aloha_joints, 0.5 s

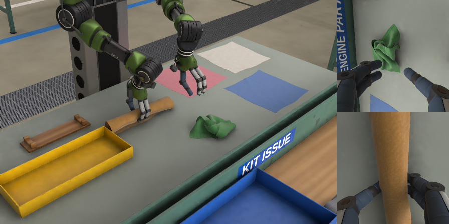R joints -18 -10 80 13 -108 20, 282 -131 822, 0 0 -100, 100 -4 0, 24, tips 0 -21 143, 12 20 147, -12 20 147. L joints -32 -3 94 6 -100 31, 432 31 931, 48 -1 -88, -88 2 -48, 40, tips 0 29 146, 12 -28 147, -12 -28 147. Torso joints 830. Base. Camera 1316 -1024 1724, -58 60 -54, 71 70 2
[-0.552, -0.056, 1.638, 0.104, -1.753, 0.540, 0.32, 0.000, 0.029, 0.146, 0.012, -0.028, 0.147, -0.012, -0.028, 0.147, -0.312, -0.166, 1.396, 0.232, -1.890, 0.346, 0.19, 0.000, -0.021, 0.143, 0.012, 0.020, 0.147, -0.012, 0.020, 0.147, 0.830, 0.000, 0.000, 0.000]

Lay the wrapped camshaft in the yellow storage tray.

[-0.552, -0.056, 1.637, 0.104, -1.751, 0.540, 0.32, 0.000, 0.029, 0.146, 0.012, -0.028, 0.147, -0.012, -0.028, 0.147, -0.315, -0.195, 1.496, 0.235, -1.949, 0.367, 0.07, 0.000, 0.008, 0.129, 0.012, -0.007, 0.135, -0.012, -0.007, 0.135, 0.830, 0.000, 0.000, 0.000]
